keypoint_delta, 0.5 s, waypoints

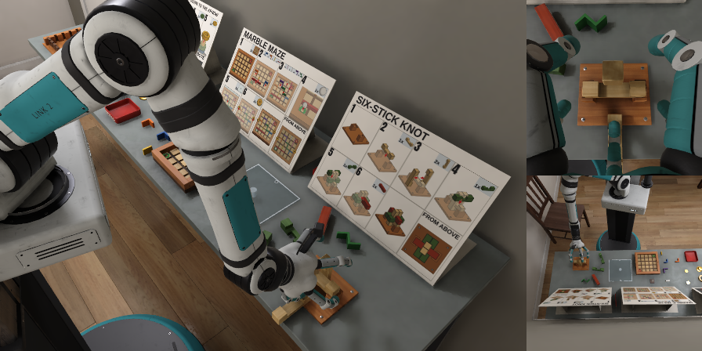R 119 773 514, 56 70 45, -7 58 -81, 118, tips 0 -69 147, 66 -21 147, 41 56 147, -37 51 147, -66 -21 147. Base. Camera 862, 0 69 72, 100 0 0

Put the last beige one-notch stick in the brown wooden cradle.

R500409500500494506500504495t500500500i500500500m500500500r495506499l500500500 B500500500
